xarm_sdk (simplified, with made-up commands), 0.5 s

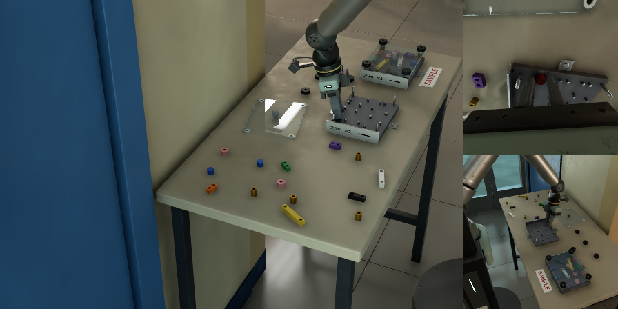R 85 -458 835, -6 24 -97, -97 -25 0, 21. Camera 1689 48 1849, -73 -38 -57, -44 90 -3
arm.set_servo_cartesian([85.1, -457.7, 834.6, 179.9, 14.1, -75.5])
arm.set_gripper_position(159)

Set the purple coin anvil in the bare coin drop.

arm.set_servo_cartesian([119.6, -447.6, 877.0, 179.9, 9.6, -80.7])
